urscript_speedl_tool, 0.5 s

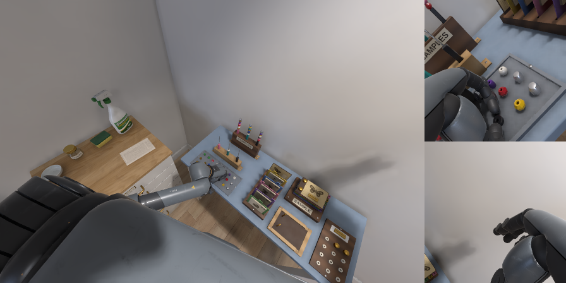R 542 197 108, 0 100 0, 37 0 93, 96, tips 17 -13 122, 29 106 123, 6 107 125, -18 107 121. L 35 765 325, 0 100 1, -80 0 -59, 5, tips 18 -31 107, 25 -61 109, 6 -44 75, -13 -40 66. Base. Head 22 53. Camera 1572, 0 80 60, 100 0 0

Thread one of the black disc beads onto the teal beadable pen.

speedl(in_tool([0.000, 0.000, 0.000, 0.00, 0.00, 0.00]), a=5) # right
rq_move(0) # right
set_thumb([0.000, 0.000, 0.000]) # right
set_index([0.000, 0.000, 0.000]) # right
set_middle([0.000, 0.000, 0.000]) # right
set_ring([0.000, 0.000, 0.000]) # right
speedl(in_tool([0.000, 0.000, 0.000, 0.00, 0.00, 0.00]), a=5) # left
rq_move(255) # left
set_thumb([0.000, -0.004, 0.000]) # left
set_index([-0.001, 0.014, 0.000]) # left
set_middle([0.000, 0.000, 0.000]) # left
set_ring([0.000, 0.000, 0.000]) # left
set_base([0.000, 0.000, 0.000])
set_head([0.00, 0.00])
